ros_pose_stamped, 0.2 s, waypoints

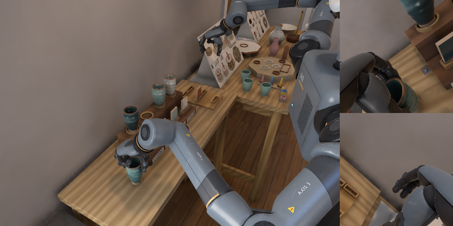R 435 -478 217, -1 -16 -99, 95 -31 4, 59, tips 17 9 124, 27 85 125, 6 85 125, -13 41 67. L 631 164 79, 0 0 -100, -97 26 0, 50, tips 17 -10 124, 26 -76 125, 6 -77 125, -13 -40 66. Camera 386 708 723, 17 -78 -60, -98 -20 -2
right_pose: {position: {x: 0.4347, y: -0.4777, z: 0.2174}, orientation: {x: 0.809, y: 0.583, z: -0.052, w: 0.061}}
right_gripper: {position: 0.0594}
right_thumb: {thumb_x: 0.0170, thumb_y: 0.0089, thumb_z: 0.1236}
right_index: {index_x: 0.0270, index_y: 0.0846, index_z: 0.1247}
right_middle: {middle_x: 0.0056, middle_y: 0.0850, middle_z: 0.1247}
right_ring: {ring_x: -0.0131, ring_y: 0.0405, ring_z: 0.0665}
left_pose: {position: {x: 0.6308, y: 0.1636, z: 0.0792}, orientation: {x: 0.608, y: -0.794, z: 0.000, w: 0.000}}
left_gripper: {position: 0.0503}
left_thumb: {thumb_x: 0.0171, thumb_y: -0.0098, thumb_z: 0.1238}
left_index: {index_x: 0.0262, index_y: -0.0760, index_z: 0.1250}
left_middle: {middle_x: 0.0056, middle_y: -0.0771, middle_z: 0.1247}
left_ring: {ring_x: -0.0131, ring_y: -0.0400, ring_z: 0.0663}

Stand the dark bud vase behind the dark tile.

right_pose: {position: {x: 0.4351, y: -0.4775, z: 0.2173}, orientation: {x: 0.808, y: 0.583, z: -0.054, w: 0.061}}
right_gripper: {position: 0.0595}
right_thumb: {thumb_x: 0.0170, thumb_y: 0.0087, thumb_z: 0.1236}
right_index: {index_x: 0.0272, index_y: 0.0851, index_z: 0.1247}
right_middle: {middle_x: 0.0056, middle_y: 0.0853, middle_z: 0.1246}
right_ring: {ring_x: -0.0134, ring_y: 0.0407, ring_z: 0.0660}
left_pose: {position: {x: 0.6308, y: 0.1639, z: 0.0796}, orientation: {x: 0.607, y: -0.795, z: 0.000, w: -0.001}}
left_gripper: {position: 0.0322}
left_thumb: {thumb_x: 0.0180, thumb_y: -0.0286, thumb_z: 0.1218}
left_index: {index_x: 0.0261, index_y: -0.0732, index_z: 0.1239}
left_middle: {middle_x: 0.0056, middle_y: -0.0740, middle_z: 0.1233}
left_ring: {ring_x: -0.0131, ring_y: -0.0405, ring_z: 0.0638}
